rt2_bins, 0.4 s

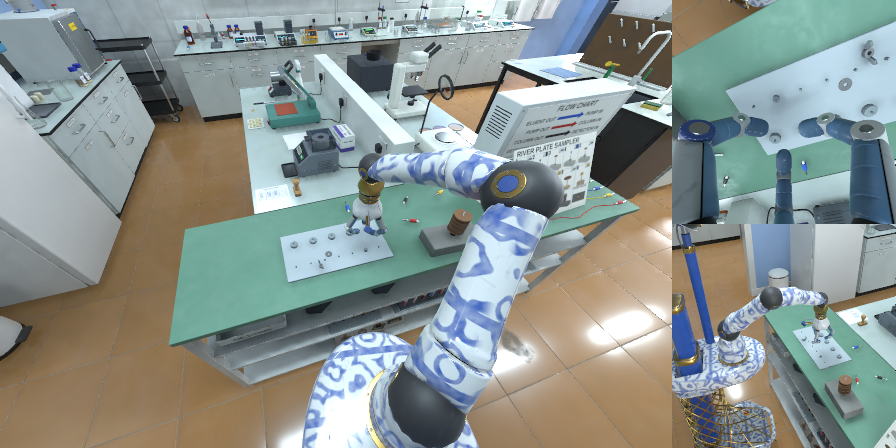R 537 -4 123, 6 -1 -100, 65 76 3, 36, tips 0 -27 133, 22 13 133, -22 13 132. Base. Camera 19 143 732, 67 -7 -74, -10 -99 0

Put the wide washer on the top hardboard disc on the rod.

0 126 197 107 128 135 109 192 128 131 125 127 128 127 128 128 127 128 128 128
